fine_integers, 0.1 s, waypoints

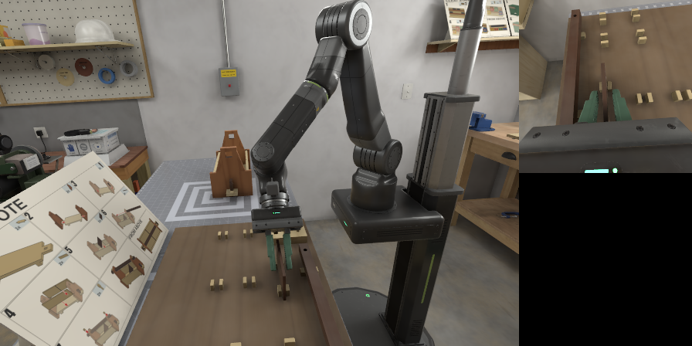R 433 383 55, -1 71 -71, 100 1 -1, 23. Base. Camera 479 835 453, -2 -93 -38, -100 4 -5
43299,38319,5467,-17492,-17640,-7200,2255,0,0,0

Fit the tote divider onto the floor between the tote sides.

43261,38354,5477,-17540,-17709,-7190,0,19,-4,5
